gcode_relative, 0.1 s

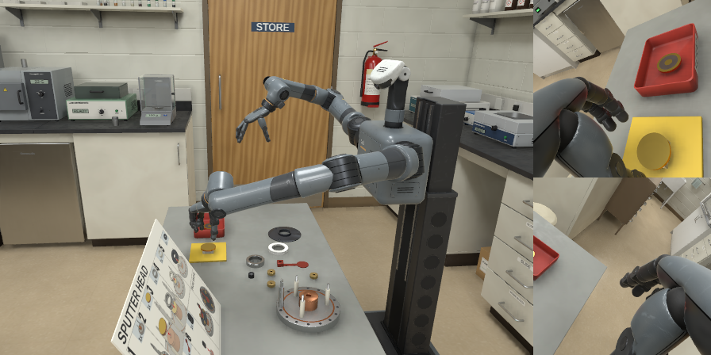R 521 -272 290, 0 -1 -100, 100 0 0, 96, tips 17 -13 122, 29 106 123, 6 107 125, -18 107 121. L 705 152 88, 0 -3 -100, -62 79 -3, 61, tips 17 -8 124, 27 -85 125, 6 -85 125, -13 -41 66. Base. Camera 636 1342 681, -10 -94 -33, -99 10 2

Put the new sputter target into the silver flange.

T2 G91 G1 X0.0 Y0.0 Z0.0 A0.0 B0.0 C0.0 S60.5
